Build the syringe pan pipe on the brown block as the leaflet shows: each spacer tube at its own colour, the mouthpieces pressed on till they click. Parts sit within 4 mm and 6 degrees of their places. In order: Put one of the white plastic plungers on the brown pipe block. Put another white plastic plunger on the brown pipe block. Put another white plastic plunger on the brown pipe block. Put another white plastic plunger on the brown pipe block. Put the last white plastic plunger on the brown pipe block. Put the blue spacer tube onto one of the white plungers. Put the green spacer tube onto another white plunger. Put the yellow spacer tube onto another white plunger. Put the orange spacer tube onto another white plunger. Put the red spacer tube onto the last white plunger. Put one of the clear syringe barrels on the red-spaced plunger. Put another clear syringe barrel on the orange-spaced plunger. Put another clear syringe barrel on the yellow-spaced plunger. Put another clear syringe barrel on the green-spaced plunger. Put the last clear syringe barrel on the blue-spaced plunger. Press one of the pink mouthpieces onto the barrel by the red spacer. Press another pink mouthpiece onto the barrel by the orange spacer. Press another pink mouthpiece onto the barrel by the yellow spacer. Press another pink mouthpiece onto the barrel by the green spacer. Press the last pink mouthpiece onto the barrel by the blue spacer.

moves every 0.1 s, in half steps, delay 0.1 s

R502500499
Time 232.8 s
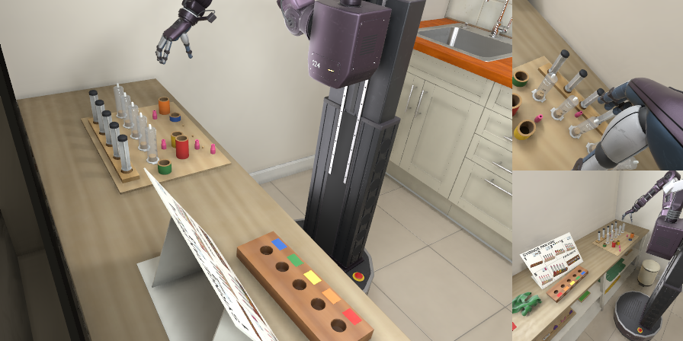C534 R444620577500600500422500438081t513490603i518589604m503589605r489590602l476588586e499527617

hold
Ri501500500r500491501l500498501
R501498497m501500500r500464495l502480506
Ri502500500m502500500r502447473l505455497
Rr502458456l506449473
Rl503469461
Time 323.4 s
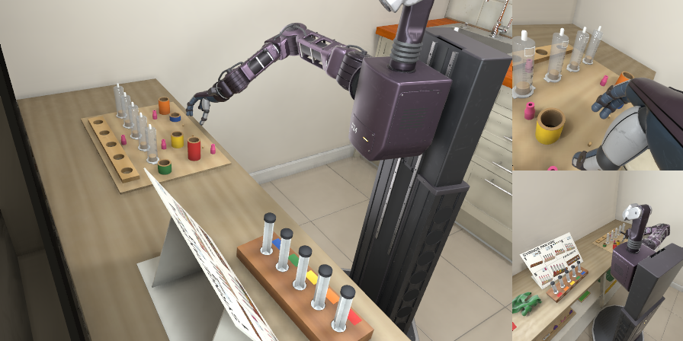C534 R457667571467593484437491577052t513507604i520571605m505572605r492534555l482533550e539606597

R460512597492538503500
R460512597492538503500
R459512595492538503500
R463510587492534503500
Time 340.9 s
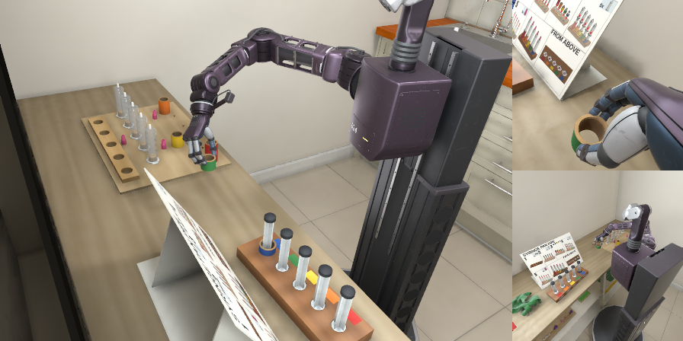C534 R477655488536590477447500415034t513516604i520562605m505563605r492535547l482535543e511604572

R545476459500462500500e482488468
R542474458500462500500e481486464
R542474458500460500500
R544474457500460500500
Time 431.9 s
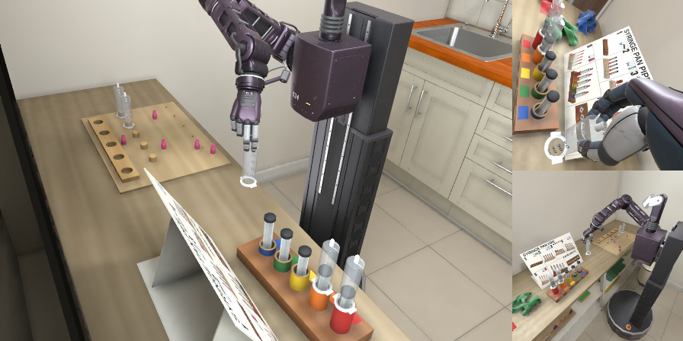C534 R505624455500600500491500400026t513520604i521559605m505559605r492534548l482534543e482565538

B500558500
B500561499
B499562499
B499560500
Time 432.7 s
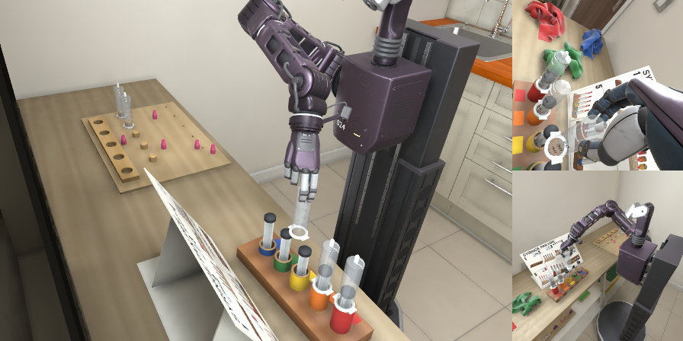C534 R532624412500600500491500400026t513520604i521559605m505559605r492534548l482534543e507565496

B500514500
hold
hold
hold
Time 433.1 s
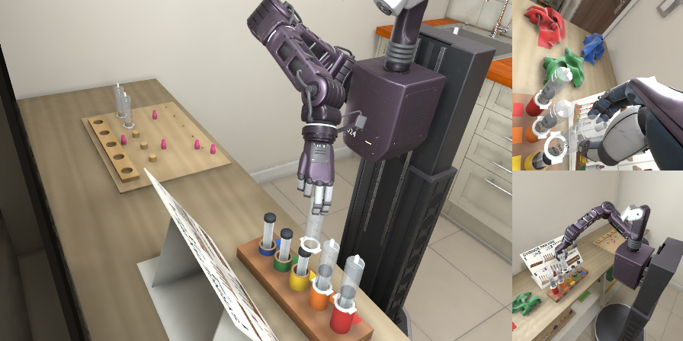C534 R535624405500600500491500400026t513520604i521559605m505559605r492534548l482534543e511565490

Rt503519494r500501500l500501500
hold
hold
hold
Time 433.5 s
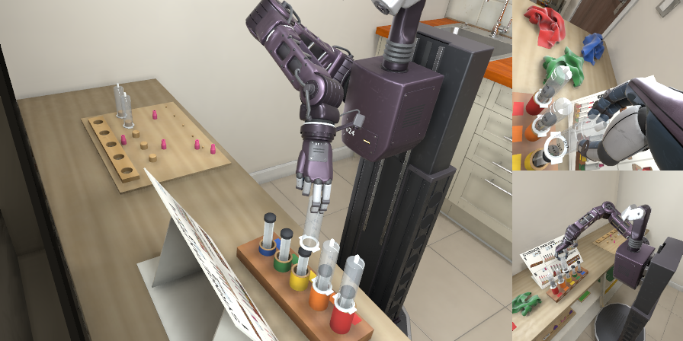C534 R535624406500600500491500400026t514520604i521559605m505559605r492535548l482535543e511565490

R498508505500496500500t501518495r499501499
R494518508499492498500
R494524506
R497524503
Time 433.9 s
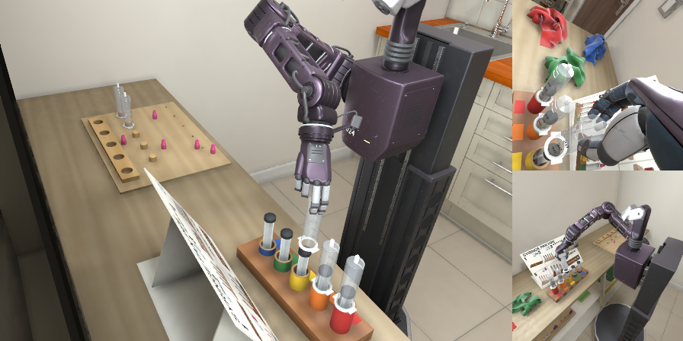C534 R534626407501600500494500400026t514520604i521559605m505559605r491535547l482535543e510566491

R501526502
R503532501
R502544499
R502554499
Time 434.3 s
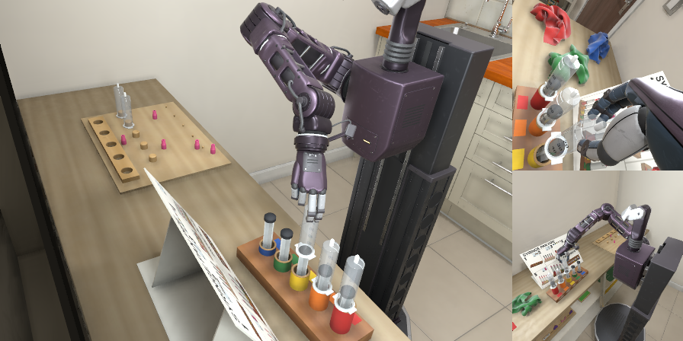C534 R534632407501600500495500400026t514520604i521559605m505559605r491536547l482535543e508569490

R502552499e499518485
R502542499e500514487
R503532501e499512492
R503524501
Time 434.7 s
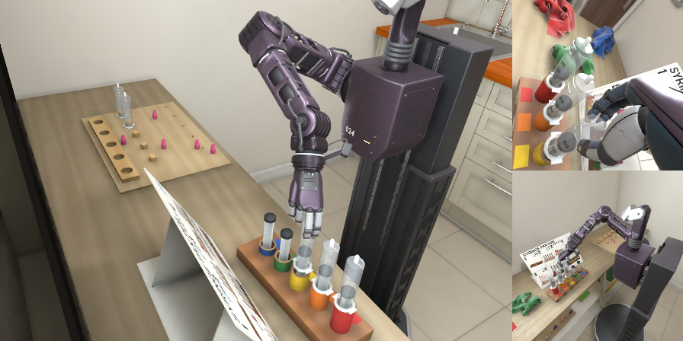C534 R534642407501600500495500400026t514520604i521559605m505559605r491536547l482535543e508573487

hold
R502502499
hold
hold
Rt500510498i499495499m500495499
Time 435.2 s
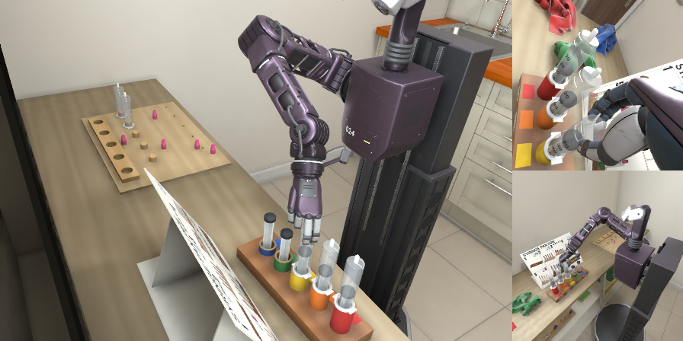C534 R534645407501600500495500400026t514520604i521559605m505559605r491536547l482535543e507574487

R502498499t501500500i500499500m500499500
R503496501t500498500i500502500m500502500
R503492501t500496500i500504500m500504500
R502480499t499494500i500507500m500507500r500500501l500500501
R500466500t499499500i500502500m500502500r500498502l500499503
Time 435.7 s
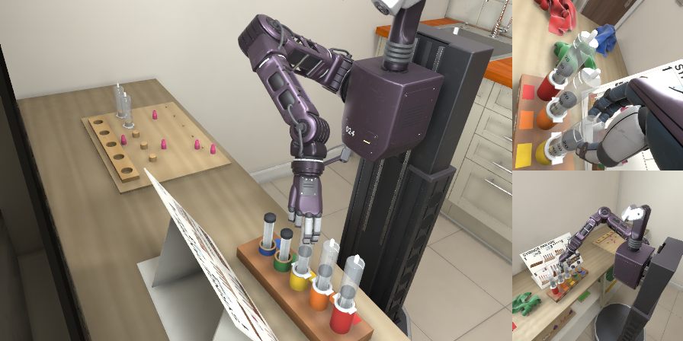C534 R534644407501600500495500400033t514517605i521562606m506562606r491536547l482535543e508574487

R494448508t499495500i499505500m500505500r500499505
R485438522i499503500l501498504
R463458547502502499500t499497500r500500503l501499503e480476558
R442490571502504499500l501499503e467486575
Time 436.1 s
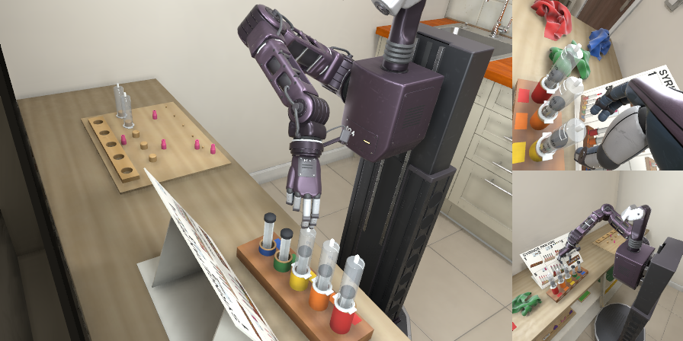C534 R530633412501600500494500400044t513511605i520567606m506568606r491534552l482533548e506568495

R432508583500506500500r500500502e461498588
R431512586500506500500e462508592
R431512586502506499500r500500502e467512594
R433512585503506501500e472516595
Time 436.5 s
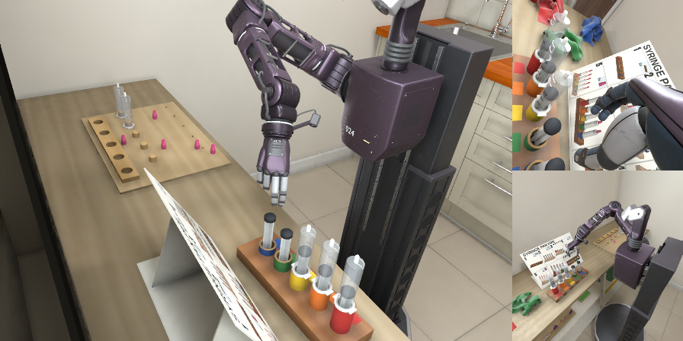C534 R517635427501600499491500400044t513511605i520568606m506568606r491534554l482532549e499569509

R434512583501506502500e478518595
R432512583500506500500e485522595
R432510583502506499500
R432512583503506501500
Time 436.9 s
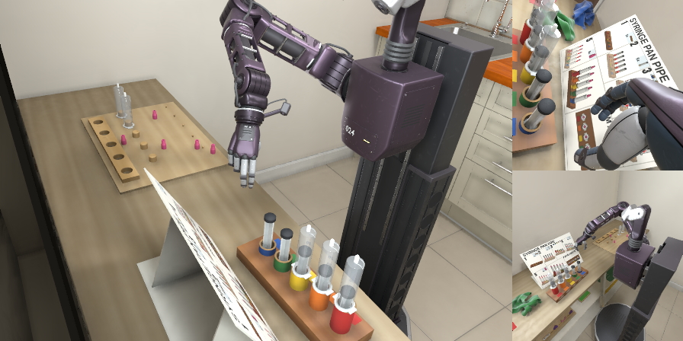C534 R502637445501600499486499401044t513511605i520568606m506568606r491534555l482532550e494573529

R432512583503506501500
R434512583
R432512583500506500500e512534583
R432512583500506500500
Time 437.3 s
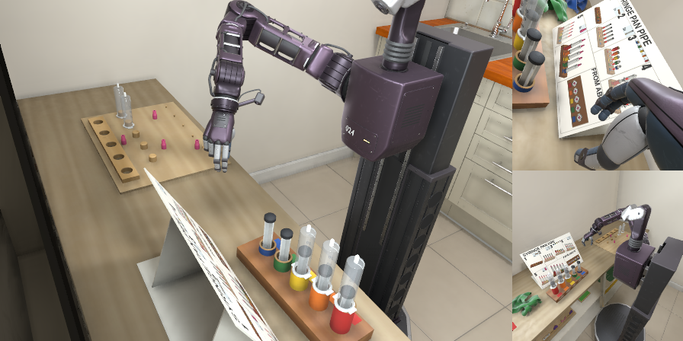C534 R485640465501600500482500402044t513511605i520568606m506568606r491534555l482532550e495582553

R432510583503506501500
R432510583503506501500
R430512584501506502500
R432512583500506500500
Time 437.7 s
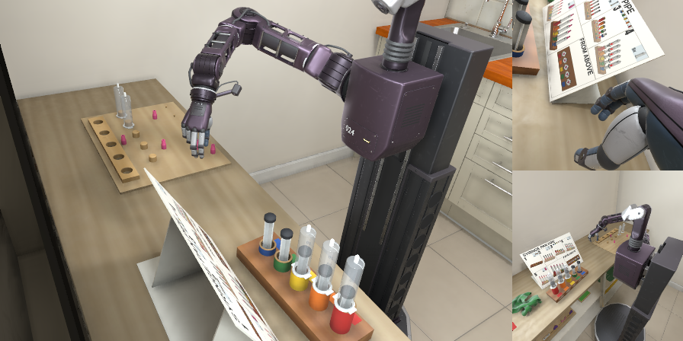C534 R472642481501600500478500402044t513511605i520568606m506568606r491534555l482532550e497588564

R432512583502506499500e520524539
R431510582503506501500e516516528
R431510582501506502500
R432510583501506502500
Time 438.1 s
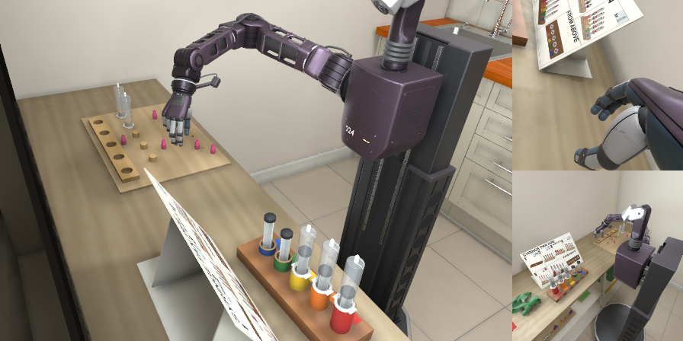C534 R457645498501600500474500403044t513511605i520568606m506568606r491534555l482532550e501594572

R431510586501506502500
R432510583503506501500
R439510573502506499500
R447508561
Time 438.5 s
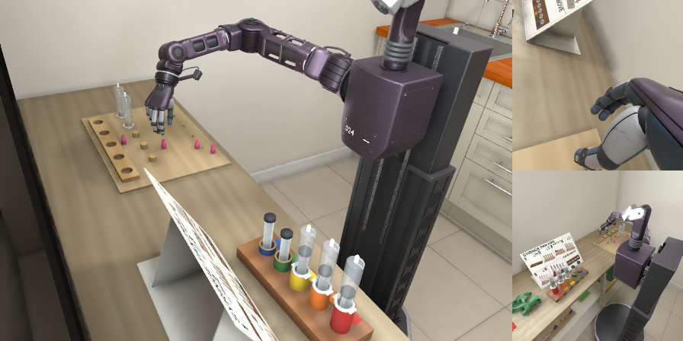C534 R442647516501600500470500405044t513511605i520568606m506568606r491534555l482532550e502598575

R463506545501502502500e492498488
R475504530
R488500515501502502500
hold
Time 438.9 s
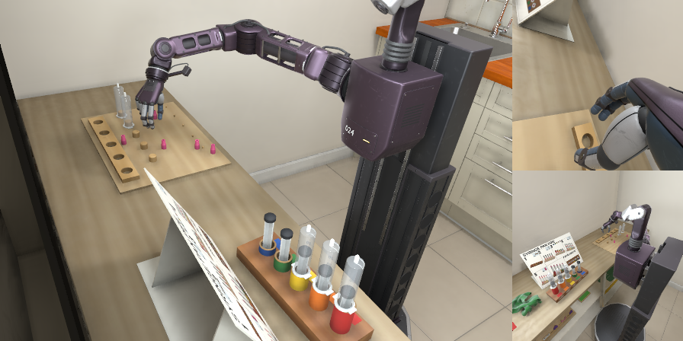C534 R434649525501600500469500405044t513511605i520568606m506568606r491534555l482532550e501599572

hold
hold
B500498500
B500492500
B500483500
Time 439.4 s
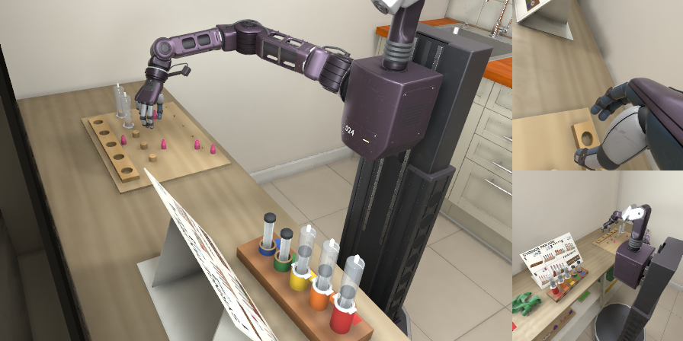C534 R434649525500600500468500405044t513511605i520568606m506568606r491534555l482532550e500599573

B500474500
B500465500
B500458500
B500453500
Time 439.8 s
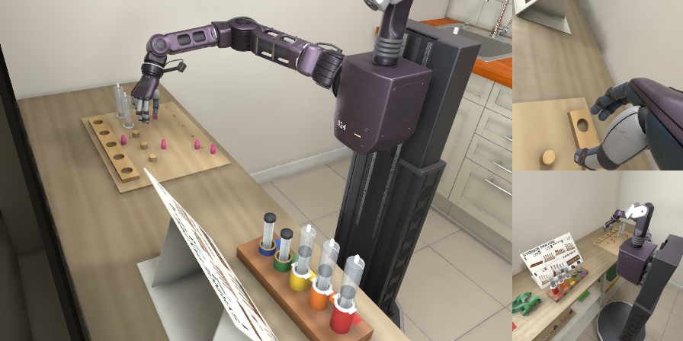C534 R429649534500600500468500405044t513511605i520568606m506568606r491534555l482532550e495599581

B500449500
B500445500
B501444500
B501444500
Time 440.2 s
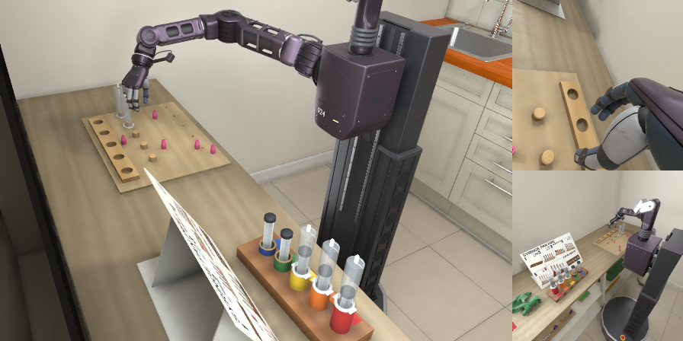C534 R417649553500600500468500405044t513511605i520568606m506568606r491534555l482532550e483599600

B500445500
B500449500
B500454500
B500459500
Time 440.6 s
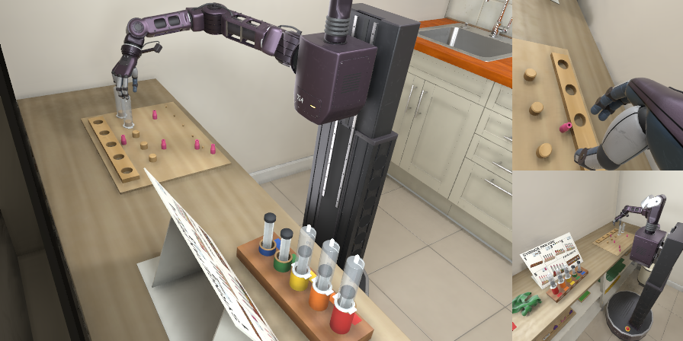C534 R404649574500600500468500405044t513511605i520568606m506568606r491534555l482532550e471599621

B500465500
B500473500
B500482500
B500491500
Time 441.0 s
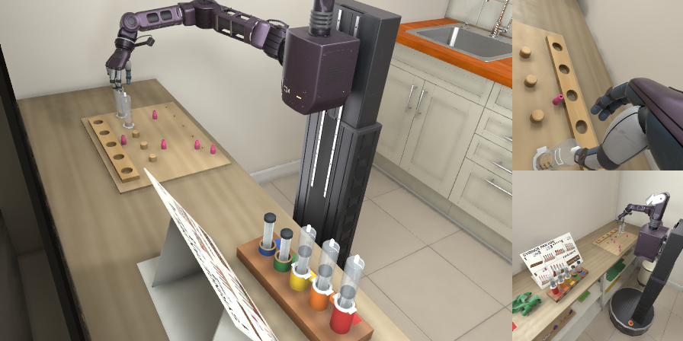C534 R396649588500600500468500405044t513511605i520568606m506568606r491534555l482532550e462599635

hold
hold
hold
hold
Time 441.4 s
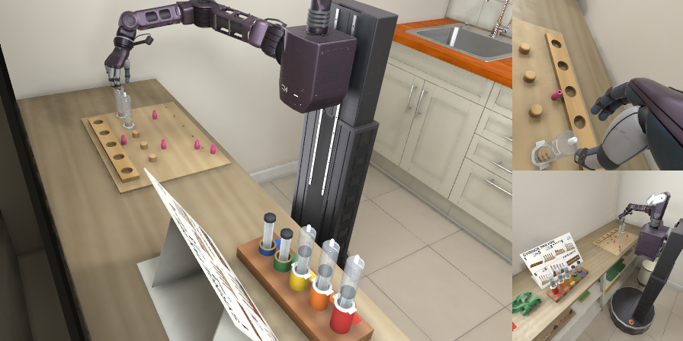C534 R395649588500600500468500405044t513511605i520568606m506568606r491534555l482532550e461599636

hold
hold
hold
R506512500t500502500i500499500m500499500
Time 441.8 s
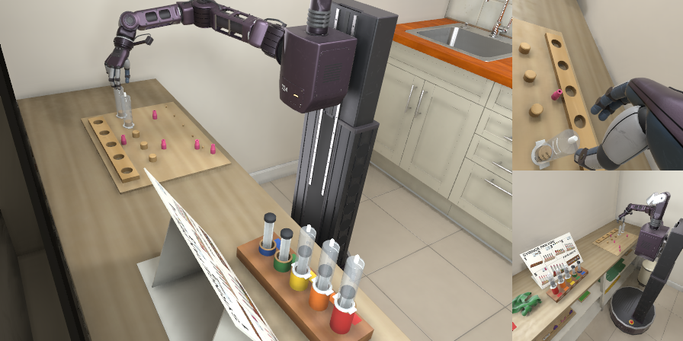C534 R395649589500600500468500405044t513511605i520568606m506568606r491534555l482532550e461599636

R508526504t500507499i500496499m500496499
R508538504t500501500i500499500m500499500
R507544502i500499500m500499500
R504544501t500498500
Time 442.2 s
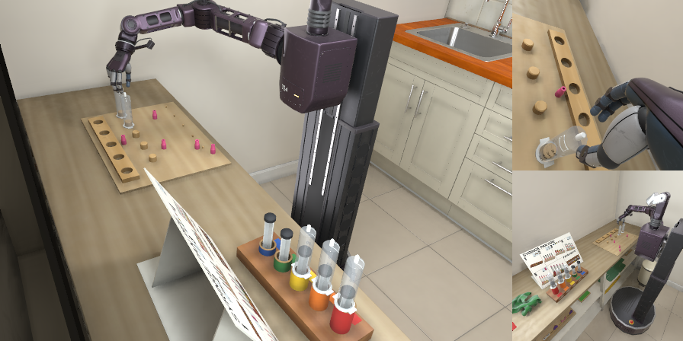C534 R396654589500600500468500405038t513515604i520565605m506566605r491534555l482532550e462600637

R502538499t500504500i500495500m500495500
R502526499
R504514499t500505500i500495500m500495500
Rt500504500i500495500m500494500
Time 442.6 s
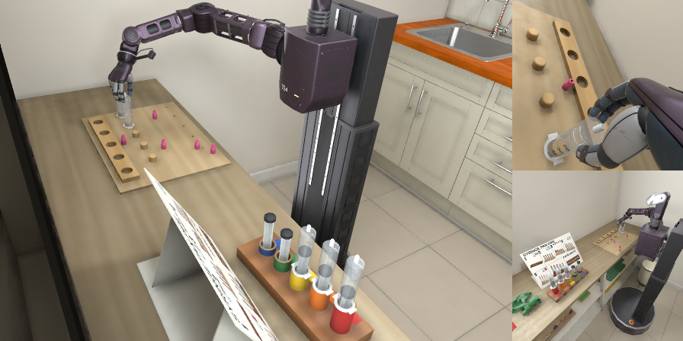C534 R396662589500600500468500405034t513516604i520562605m506563605r491534555l482532550e461603636

R502500499t500504500i500495500m500494500
Rt500501500i500499500m500499500
Rt501509498i500497499m500497498
Rt501516496i499494498m499494497r500500498l500500498
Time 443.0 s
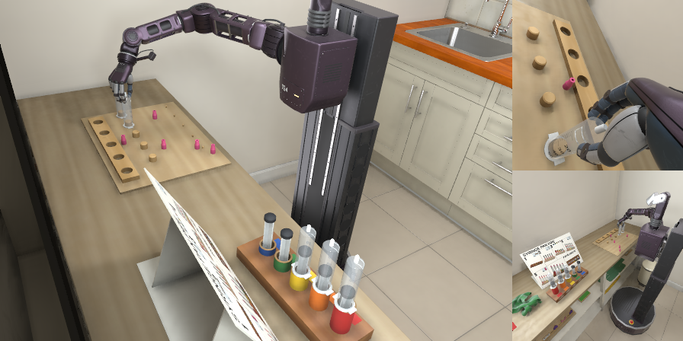C534 R396663589500600500468500405029t513517605i520559606m506559606r491534555l482532550e461604636

R502492499t502520494i499491497m499491496l501500498
R503476497t501513497i499494499m500493498r500500498
R506454494t500512497r500500498l501501498
R514436485r500500498
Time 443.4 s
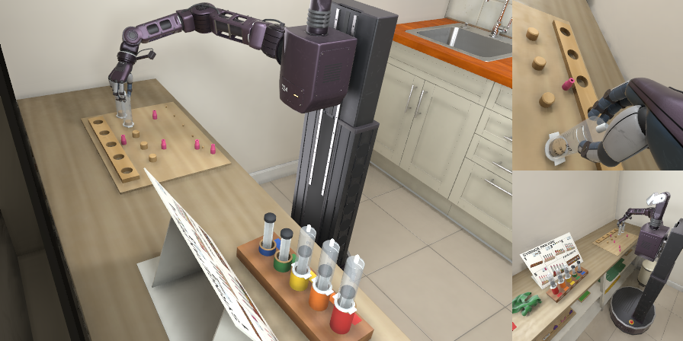C534 R396661589500600500468500405026t513520604i520558605m505559605r491534553l483532548e461603637

R530438466r500500498l500500498e510474511
R551456440t501513497r500500498l500500498
R566472422500498500500t501515496i499493498m500492497r500500498
R570480416t501517496i499492498m499491497r500501498l500501498
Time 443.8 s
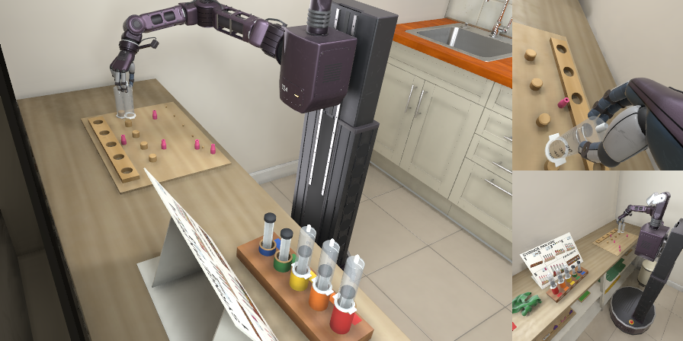C534 R402649582500600500468500405027t513519604i520558605m505559605r492534551l482533546e464599639

R571480413500498500500t501518495m499490497r500501498
R571480413
R573480413499498498500r500501498l500501499
R572480415
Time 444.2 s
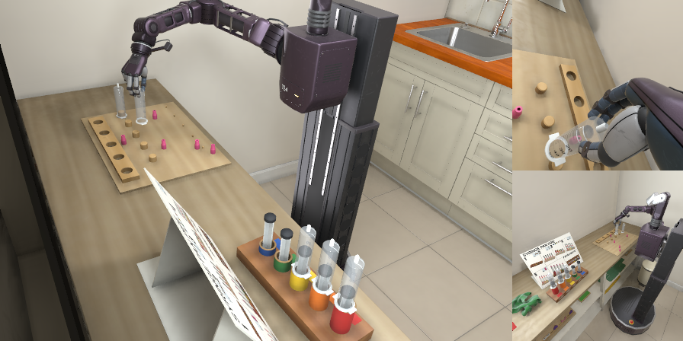C534 R417646565500600501469500405026t513520604i520558605m505559605r492535548l482534544e464596639

R572480415500498500500
R570480416
R571480413e481460452
R571480413497498499500
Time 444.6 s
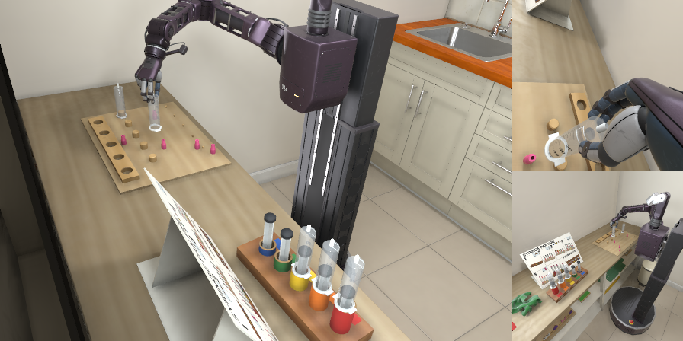C534 R431642548500600501470501404026t513520604i520558605m505559605r492535547l482535543e460591632

R572480415
R572480415500498500500
R570480416500498500500
R572480415e490458417
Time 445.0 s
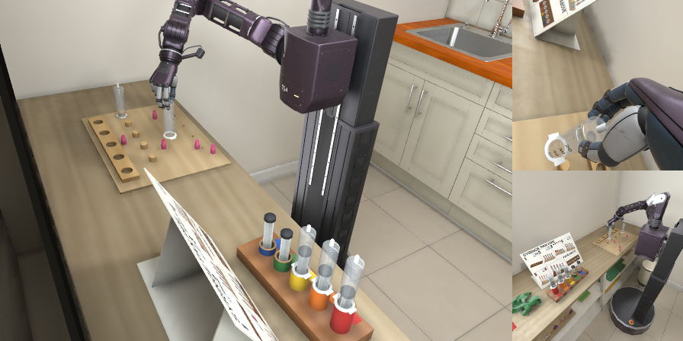C534 R446637530500600501472500404026t513520604i520558605m505559605r492535547l482535543e456583618

R572480415e497456412
R570480416500498500500t501511498i499494499m501493498r500501500e502460408
R570480416t501512497e507468406
R571480413498498501500e513470404
